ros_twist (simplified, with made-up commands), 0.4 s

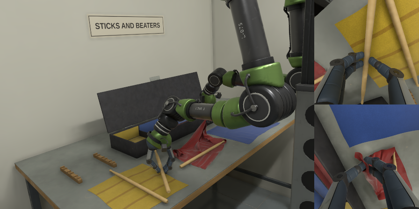R 442 -187 897, 0 0 -100, -98 17 0, 0, tips 0 -7 145, 12 3 147, -12 2 146. L 342 254 842, 0 -1 -100, 58 81 -1, 8, tips 0 12 145, 12 -13 147, -12 -13 147. Base. Camera -289 822 1295, 72 -65 -24, -68 -73 -8

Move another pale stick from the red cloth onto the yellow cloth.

right_twist: {linear: {x: 0.000, y: 0.000, z: 0.000}, angular: {x: 0.00, y: 0.00, z: 0.00}}
right_gripper: {position: 0.000}
right_thumb: {thumb_x: 0.000, thumb_y: 0.000, thumb_z: 0.000}
right_index: {index_x: 0.000, index_y: 0.000, index_z: 0.000}
right_middle: {middle_x: 0.000, middle_y: 0.000, middle_z: 0.000}
left_twist: {linear: {x: 0.021, y: 0.051, z: -0.002}, angular: {x: 0.00, y: 0.00, z: 0.63}}
left_gripper: {position: 0.000}
left_thumb: {thumb_x: 0.000, thumb_y: 0.000, thumb_z: 0.000}
left_index: {index_x: 0.000, index_y: 0.000, index_z: 0.000}
left_middle: {middle_x: 0.000, middle_y: 0.000, middle_z: 0.000}
cmd_vel: {linear: {x: 0.000, y: 0.000}, angular: {z: 0.000}}
